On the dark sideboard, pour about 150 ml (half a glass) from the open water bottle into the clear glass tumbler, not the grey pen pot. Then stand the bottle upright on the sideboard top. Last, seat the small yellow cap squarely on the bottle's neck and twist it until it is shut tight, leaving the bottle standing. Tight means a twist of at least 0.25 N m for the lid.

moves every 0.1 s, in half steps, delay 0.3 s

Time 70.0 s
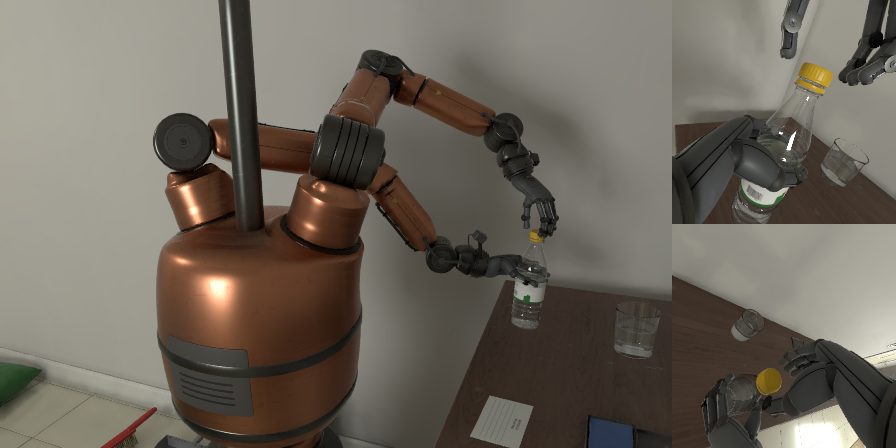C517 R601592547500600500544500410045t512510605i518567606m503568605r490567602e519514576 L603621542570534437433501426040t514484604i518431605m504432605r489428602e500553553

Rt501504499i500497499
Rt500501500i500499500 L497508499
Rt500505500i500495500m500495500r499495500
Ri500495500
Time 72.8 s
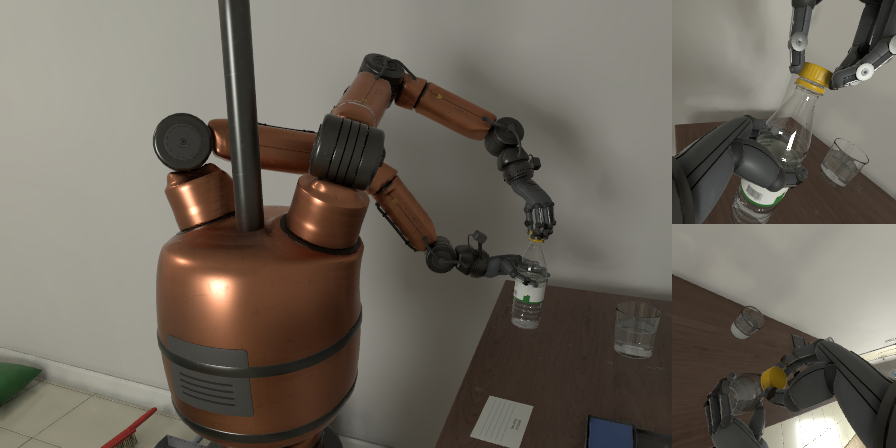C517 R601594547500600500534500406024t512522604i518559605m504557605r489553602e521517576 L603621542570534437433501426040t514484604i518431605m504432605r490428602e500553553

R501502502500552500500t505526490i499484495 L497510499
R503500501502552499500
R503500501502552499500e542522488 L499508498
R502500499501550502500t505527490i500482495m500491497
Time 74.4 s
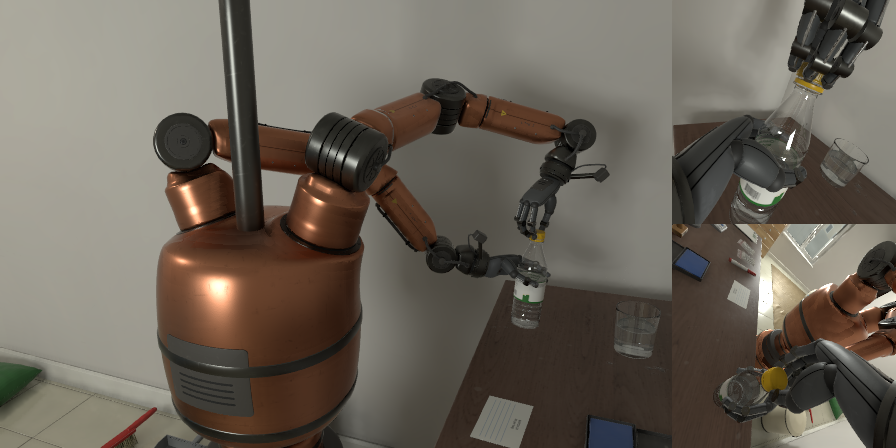C517 R602594547500600499410500457022t506524603i520558605m503558605r489553602e552529563 L603621543570534437432501426039t513484604i518431605m505433605r490429602e500554554

hold
hold
Rt518527488
Rt512525491i498484495m500491497
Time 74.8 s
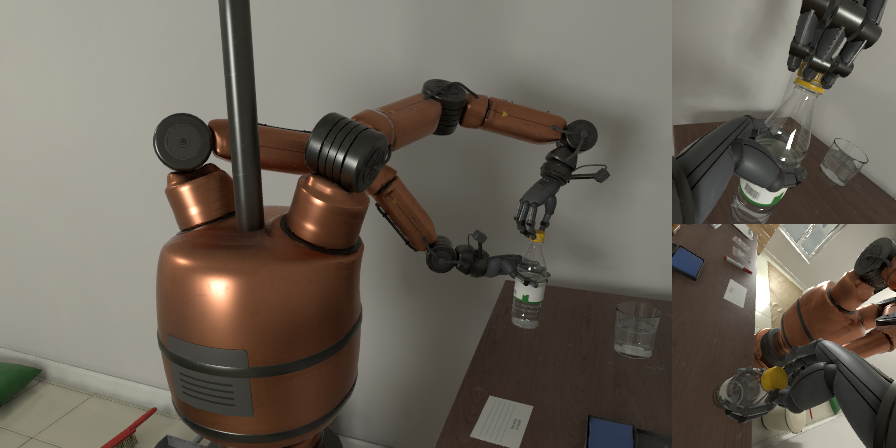C517 R602594547500600499411499454022t507523604i519558605m503558605r489553602e552529563 L603621543570534436432501426039t512484604i518431605m505433605r490429602e500554554

R501500502502500499500t508512497i499493498m500496499
R502500499502494499500t499500500i500501500m500501500 Lt500479495m499511497r500505499
R502500499502488499500t500497500i500502500m500503500r500503500 Lt500491499i500502500m499505499r500502500
R500500500502484499500t500496500i500504500m500504500r500505500 Lt500501500i500499500m500499500r500499500
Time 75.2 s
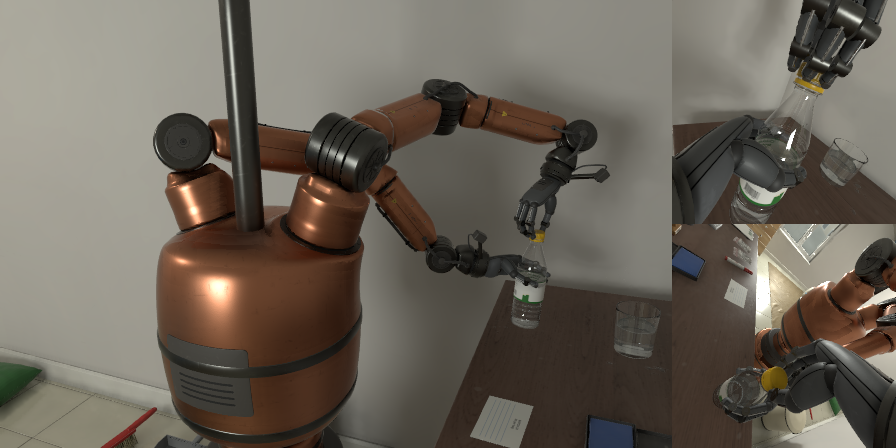C517 R602594547500600499412500453023t507523604i519559605m503558605r489553602e552529564 L603621543569534436432500426039t512484604i518431605m505433605r490429602e500554554

R500500500500484500500t503485500i499513500m500513500r500514500 Lt499502500i500497500m501498500r500497500
R500500500500486500500t505483500i499518499m501515500r500513501 L497508497t499504500i500496500m501496500r500495500
R500498500500488500500t505488500i499512500m501510500r500511500 Lt498514500i500488500m500487500r500487500
R499496498500492500500i499502500m500503500r500509500 Lt499523499i499483499m499479499r500485500
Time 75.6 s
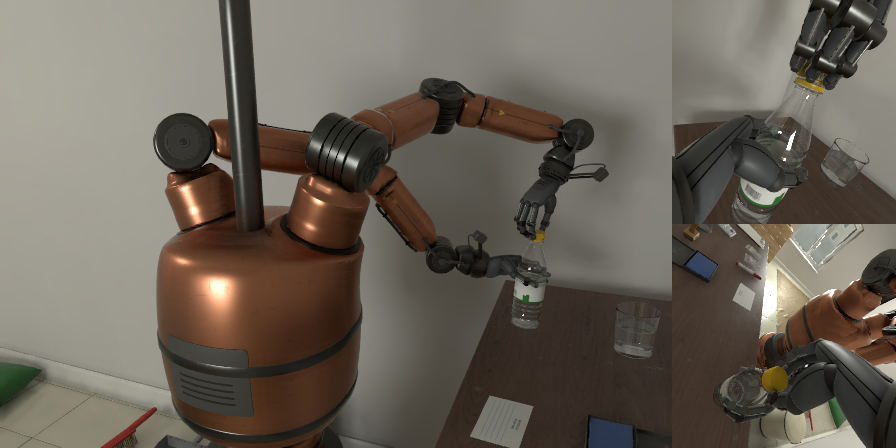C517 R602594547500600500417500444035t507517604i519565605m503564605r489559602e550528565 L603621543570534437433500426044t514487604i518429605m504431606r490427602e500554554

R500490500 Lt500524497
R500480500t501500500i500497500 Lt500513498i499491498m499491500r499494500
R498464501500498500500 Lm499498500
R497448499500494500500 Lt500499500
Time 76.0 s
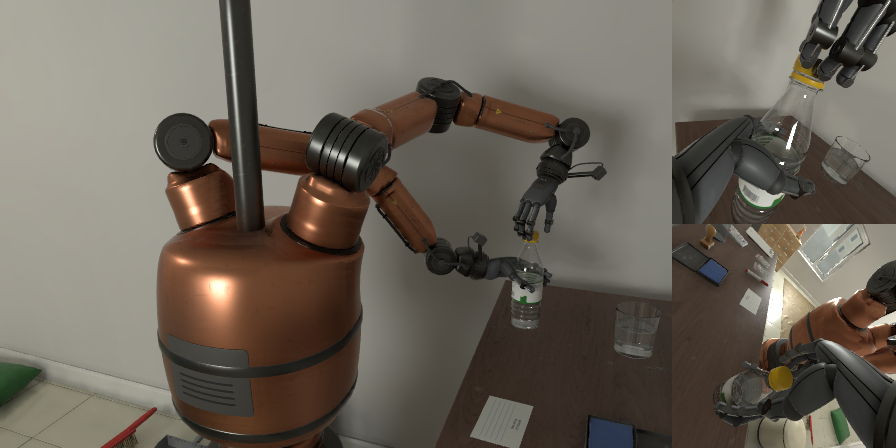C517 R602593547500600500421500439056t512505604i518575605m503573605r489572602e549527566 L603622542570534437433500426081t512508604i518412604m504412605r490412602e500554553

R498438494500484500500e481470505
R498434490500472500500 Lt501498501i500501500
R498438479500464500500 Li500502501
R498442467500462500500 Li500502501
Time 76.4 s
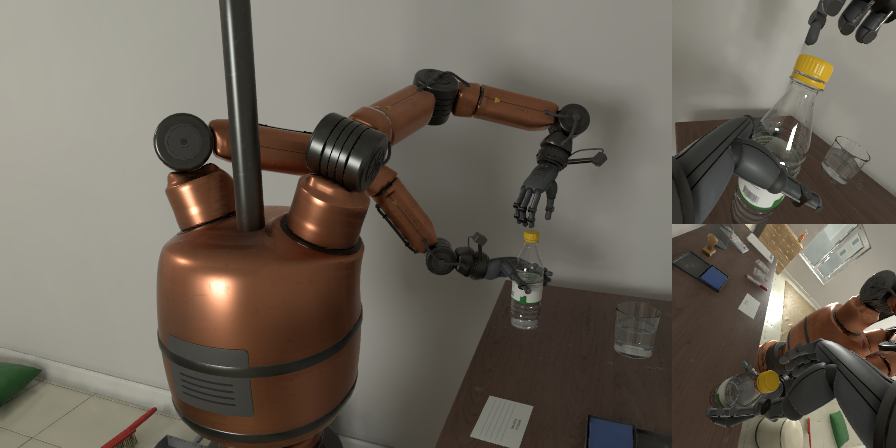C517 R602583547500600501425501434055t512505604i518573605m503573605r489574602e547522566 L603622542570534437433500426081t512511603i517408603m503410605r489410602e500554553

R497452454498464501500 Li500502501
R497460448500464500500 Lt500499500i500503501
R498466445500466500500 L495498504
R497472448497468499500 L487496510
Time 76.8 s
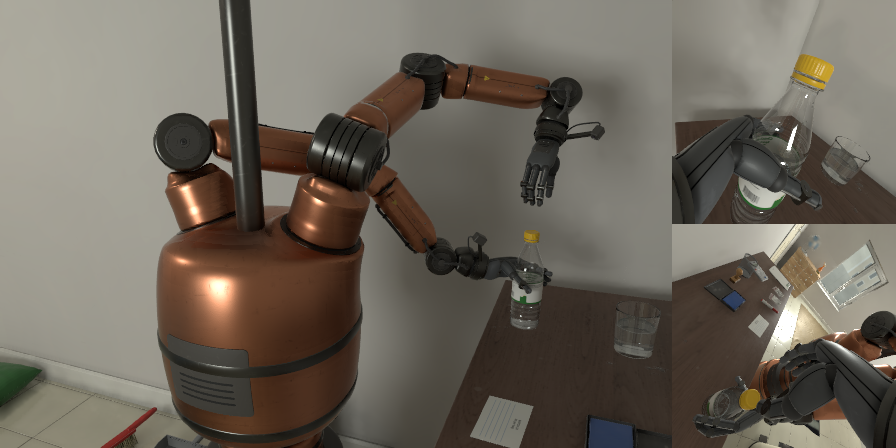C517 R602571540500600501445501417055t512505604i518573605m503573605r489574602e540513567 L603622542570534437433500426081t513511603i517409603m503410605r489410602e500554553

R497478460497474499500 L475490523i501501500
R499486475500484500500 L462486534i501500500
R499492487500492500500 L453482544i500499500
L448480548
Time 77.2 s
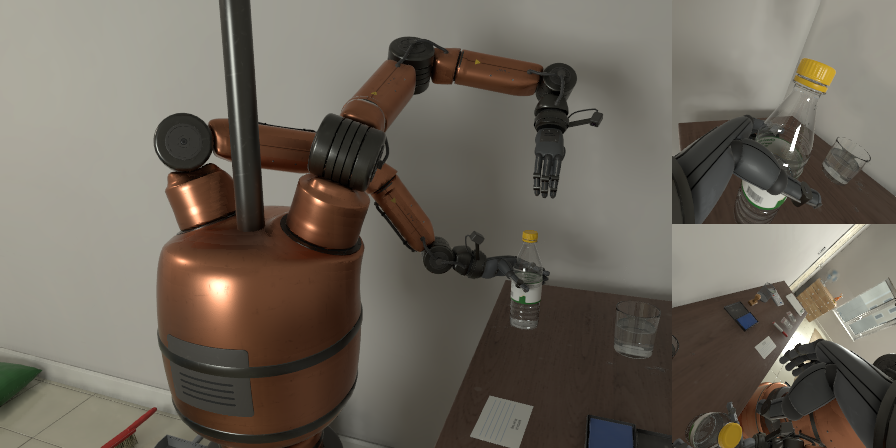C517 R602565530500600500465500406055t512505604i518573605m503573605r489574602e535506567 L600621545570534437433500426081t513510603i518412604m503410605r489410602e500551556

R499500498 L446476549
L447472546
L450470543
L455468539
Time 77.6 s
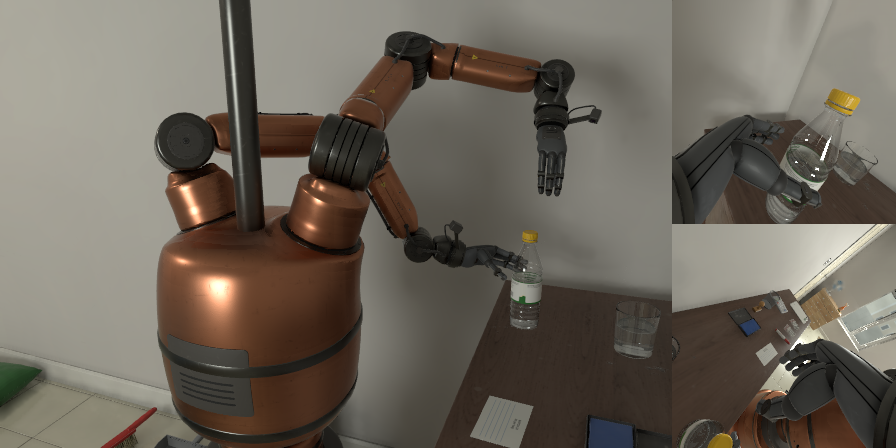C517 R602564528500600500469500405055t512505604i518573605m503573605r489574602e534505566 L589617555570534437433500426081t513510603i518411604m503410605r489410602e498540565

L467472530
L479480519
L489490511
hold
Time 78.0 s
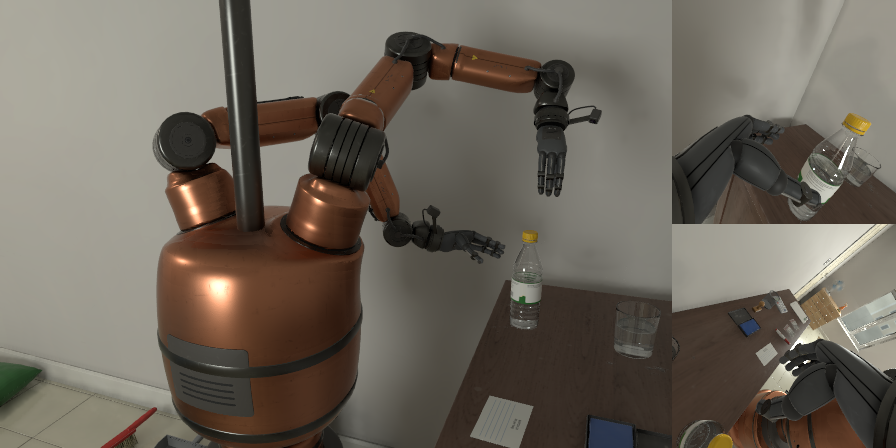C517 R602564528500600500469500405055t512505604i518573605m503573605r489574602e534505566 L580610563570534437433500426081t513510603i518411604m503410605r489410602e494530572

hold
hold
hold
hold
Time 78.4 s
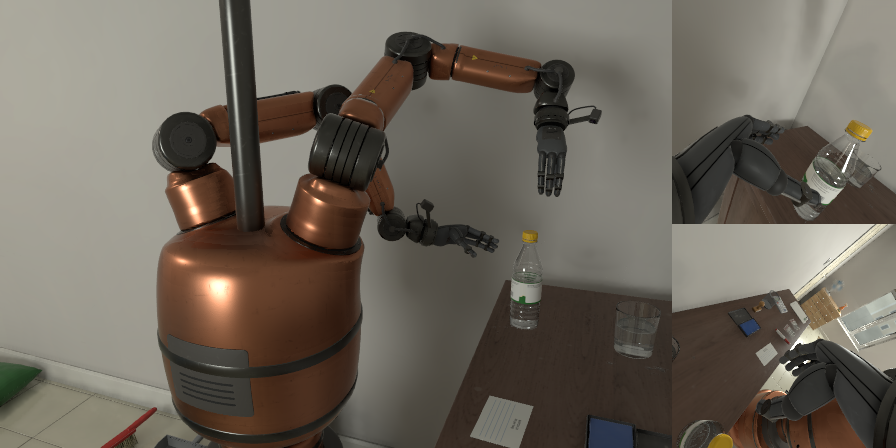C517 R602564528500600500469500405055t512505604i518573605m503573605r489574602e534505566 L579609564570534437433500426081t513510603i518411604m503410605r489410602e494529573

hold
hold
hold
hold
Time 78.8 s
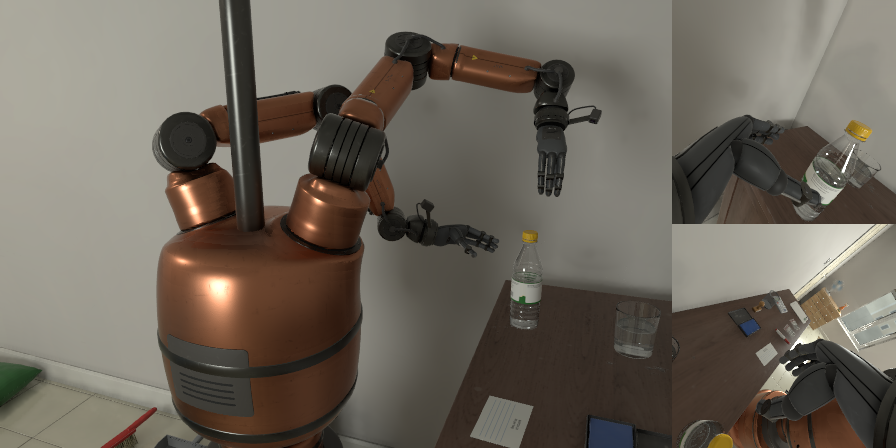C517 R602564528500600500469500405055t512505604i518573605m503573605r489574602e534505566 L579609564570534437433500426081t513510603i518411604m503410605r489410602e494529573

hold
hold
hold
hold
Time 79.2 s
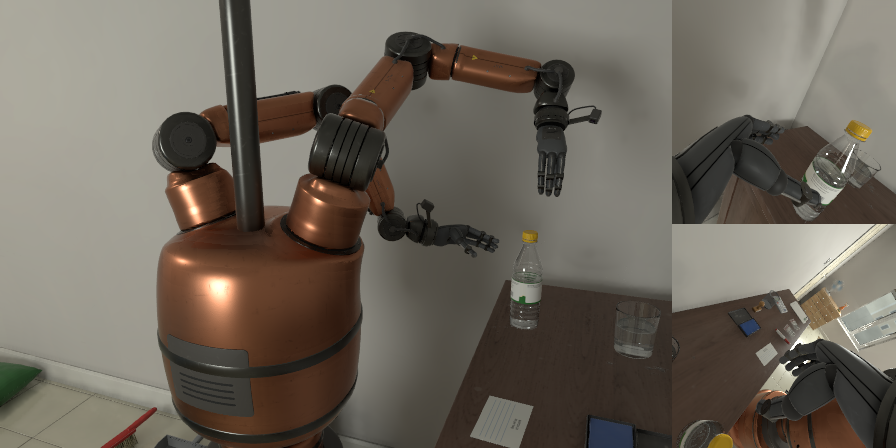C517 R602564528500600500469500405055t512505604i518573605m503573605r489574602e534505566 L579609564570534437433500426081t513510603i518411604m503410605r489410602e494529573

hold
hold
hold
hold
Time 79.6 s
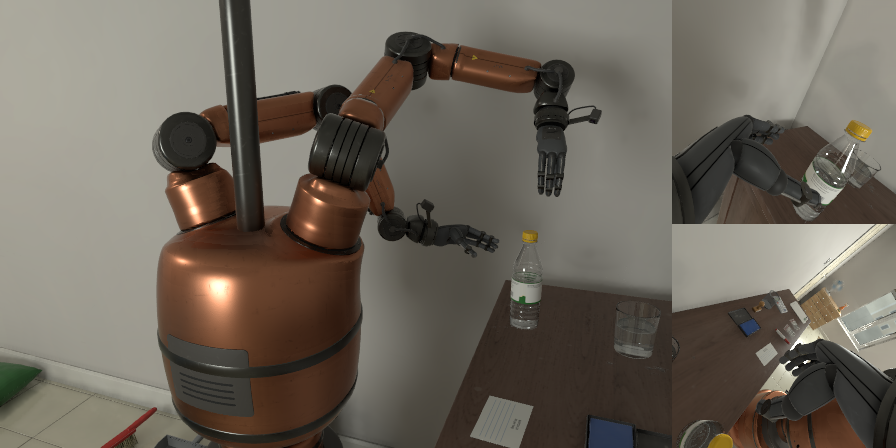C517 R602564528500600500469500405055t512505604i518573605m503573605r489574602e534505566 L579609564570534437433500426081t513510603i518411604m503410605r489410602e494529573

hold
hold
hold
hold
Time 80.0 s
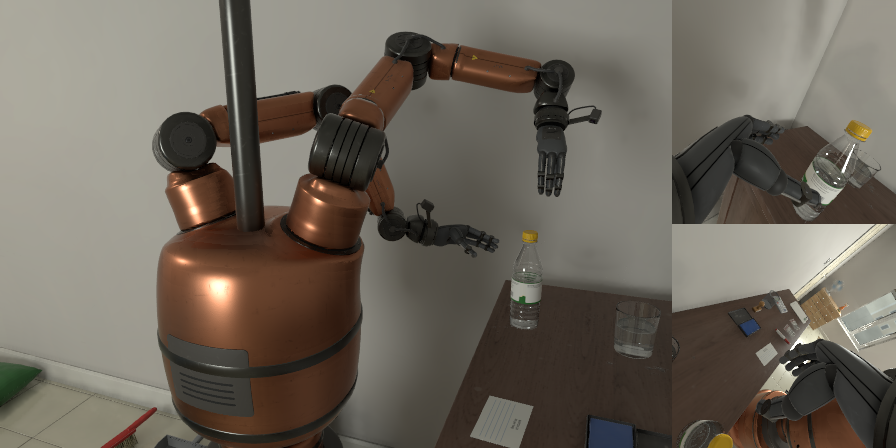C517 R602564528500600500469500405055t512505604i518573605m503573605r489574602e534505566 L579609564570534437433500426081t513510603i518411604m503410605r489410602e494529573

done
